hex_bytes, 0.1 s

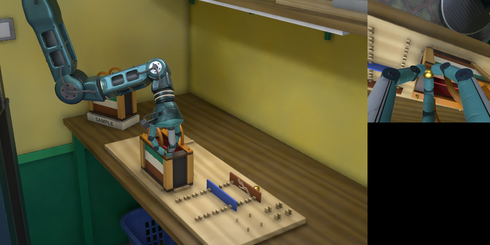R -54 652 1312, 0 100 0, -34 0 94, 12, tips 0 -15 152, 12 7 151, -13 7 151. Base. Camera 813, 0 39 92, 100 1 0

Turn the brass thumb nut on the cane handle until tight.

8057F68018017FC8EDDC5800800800800800800800800800800800800
